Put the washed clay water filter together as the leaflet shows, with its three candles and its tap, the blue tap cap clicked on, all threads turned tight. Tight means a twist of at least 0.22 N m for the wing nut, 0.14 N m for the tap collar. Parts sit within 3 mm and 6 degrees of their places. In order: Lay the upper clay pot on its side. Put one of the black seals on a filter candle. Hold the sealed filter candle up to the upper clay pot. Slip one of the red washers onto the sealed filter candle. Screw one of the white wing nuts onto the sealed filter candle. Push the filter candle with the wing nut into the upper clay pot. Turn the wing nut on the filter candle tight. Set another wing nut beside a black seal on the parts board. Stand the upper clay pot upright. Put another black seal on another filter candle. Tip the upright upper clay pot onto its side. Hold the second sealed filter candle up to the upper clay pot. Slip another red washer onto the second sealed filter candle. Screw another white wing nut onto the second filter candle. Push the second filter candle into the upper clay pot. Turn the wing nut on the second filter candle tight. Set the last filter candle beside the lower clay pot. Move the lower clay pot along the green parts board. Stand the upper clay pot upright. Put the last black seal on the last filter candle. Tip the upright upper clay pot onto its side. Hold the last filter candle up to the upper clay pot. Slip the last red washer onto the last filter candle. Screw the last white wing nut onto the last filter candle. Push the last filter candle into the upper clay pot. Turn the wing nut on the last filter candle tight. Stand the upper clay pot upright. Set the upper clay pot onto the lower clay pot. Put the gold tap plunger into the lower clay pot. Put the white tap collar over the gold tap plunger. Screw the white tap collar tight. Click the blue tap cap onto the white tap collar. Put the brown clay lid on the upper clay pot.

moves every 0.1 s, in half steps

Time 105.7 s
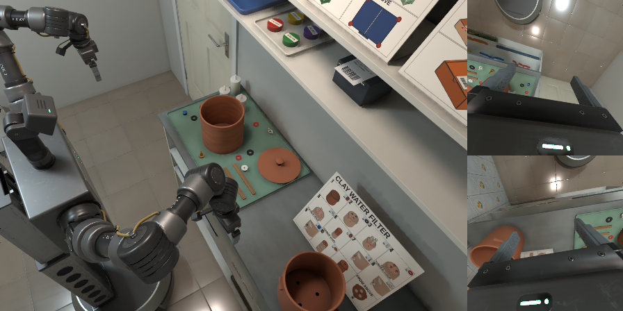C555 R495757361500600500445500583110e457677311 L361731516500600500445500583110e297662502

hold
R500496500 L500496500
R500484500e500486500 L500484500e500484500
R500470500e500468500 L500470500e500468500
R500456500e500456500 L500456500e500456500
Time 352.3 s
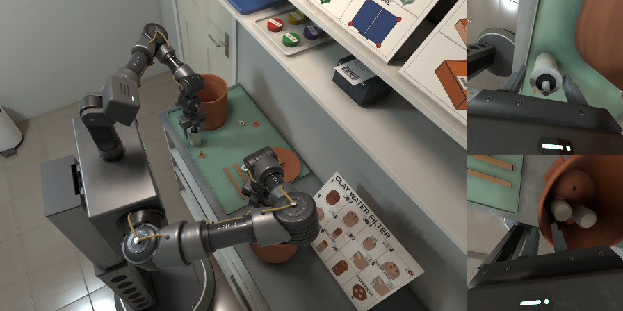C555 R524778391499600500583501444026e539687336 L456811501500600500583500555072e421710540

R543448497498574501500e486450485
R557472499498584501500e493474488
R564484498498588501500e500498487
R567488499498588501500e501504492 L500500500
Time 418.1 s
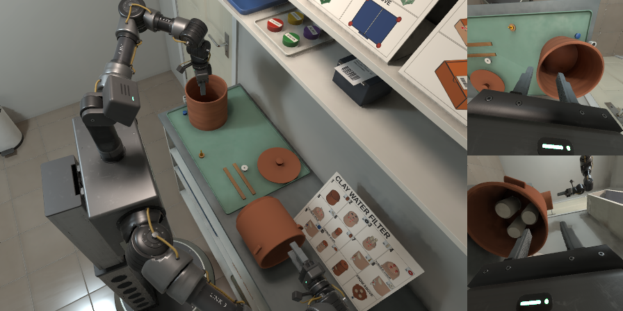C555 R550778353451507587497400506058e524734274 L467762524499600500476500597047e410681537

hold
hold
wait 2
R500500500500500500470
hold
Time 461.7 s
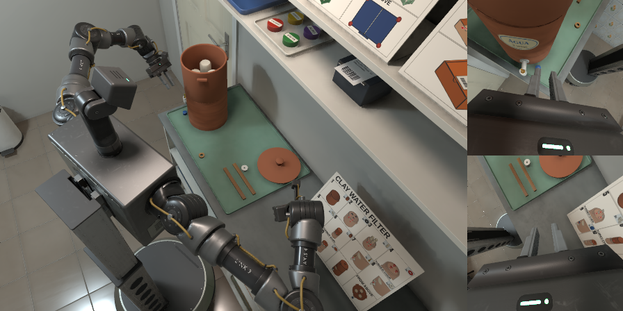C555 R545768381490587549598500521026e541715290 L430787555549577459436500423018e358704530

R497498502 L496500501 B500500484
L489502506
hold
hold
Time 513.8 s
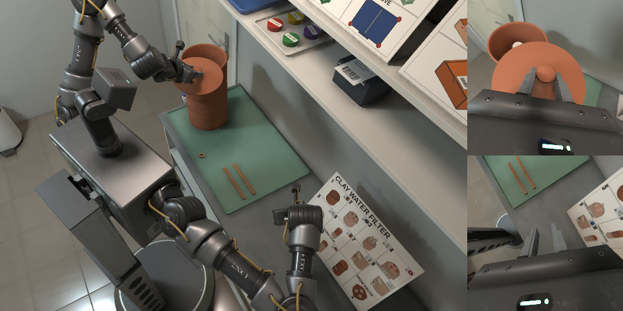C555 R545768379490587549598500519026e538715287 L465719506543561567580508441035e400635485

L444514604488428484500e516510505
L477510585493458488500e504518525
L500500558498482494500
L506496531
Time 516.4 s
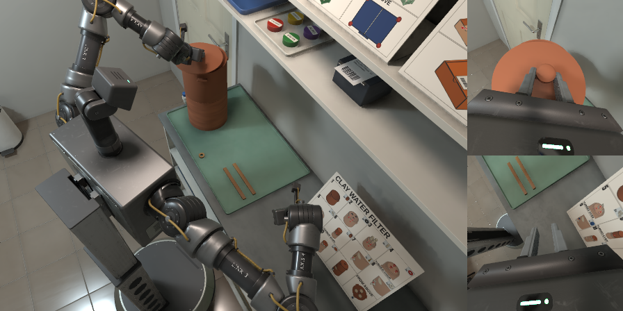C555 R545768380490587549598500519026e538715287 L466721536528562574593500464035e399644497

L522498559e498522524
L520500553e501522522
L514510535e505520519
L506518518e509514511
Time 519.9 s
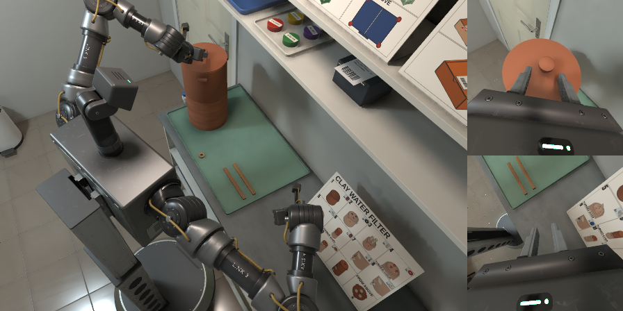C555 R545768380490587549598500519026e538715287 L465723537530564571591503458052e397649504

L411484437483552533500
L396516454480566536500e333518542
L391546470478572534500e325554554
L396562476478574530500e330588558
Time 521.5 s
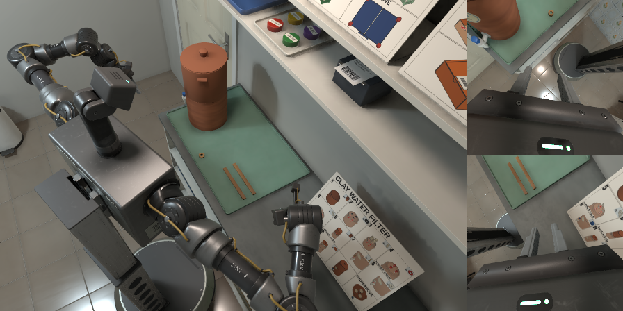C555 R545768380491587549598500519026e538715286 L395768516545586478455500410052e307711507

hold
hold
hold
hold
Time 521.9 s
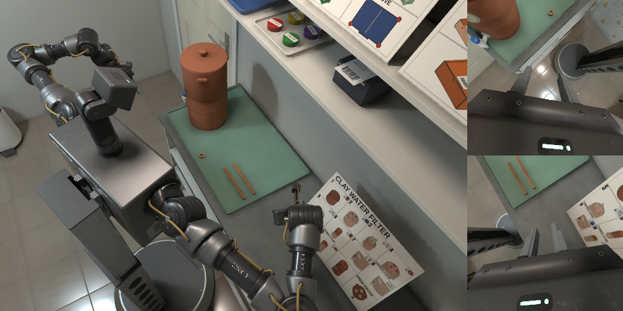C555 R545768380490587549598500519026e538715287 L395768516545586478455500410052e307711507

hold
L498500501
hold
hold
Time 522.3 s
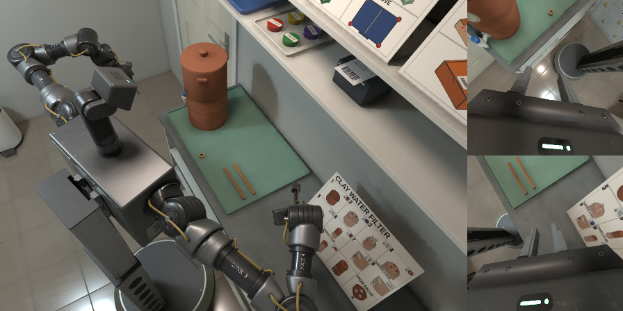C555 R545768380490587549598500519026e538715287 L395768516545586478455500410052e307711507

hold
hold
hold
hold
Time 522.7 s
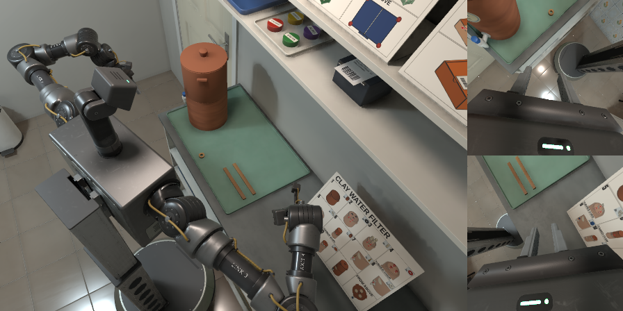C555 R545768380490587549598500519026e538715287 L395768516545586478455500410052e307711507

done
